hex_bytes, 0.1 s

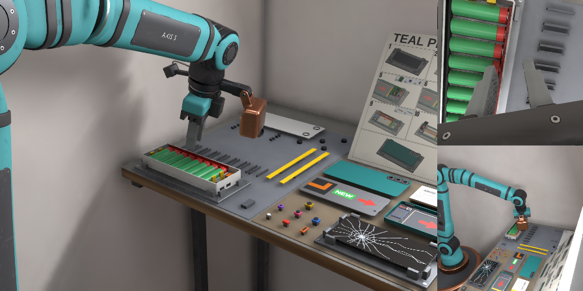R -62 471 1068, -20 96 17, 32 -10 94, 30. Camera 1337, -1 41 91, 100 2 0

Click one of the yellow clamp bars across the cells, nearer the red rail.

6E98017D58477BF66BB9B
